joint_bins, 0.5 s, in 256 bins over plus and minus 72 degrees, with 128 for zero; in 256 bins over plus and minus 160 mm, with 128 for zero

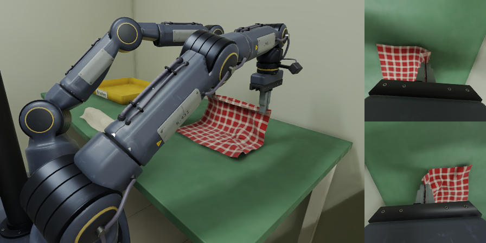R joints -19 59 -4 28 -17 93 -80, 659 -95 125, 10 0 -99, -99 -8 -10, 2. L joints -20 50 -14 42 -11 86 -74, 639 139 125, 11 1 -99, 99 9 11, 2. Torso joints 413. Base. Camera 39 -515 340, 54 76 -36, 82 -57 3

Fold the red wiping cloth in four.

129 129 128 126 128 129 127 0 128 128 128 128 128 128 128 0 128 128 128 128
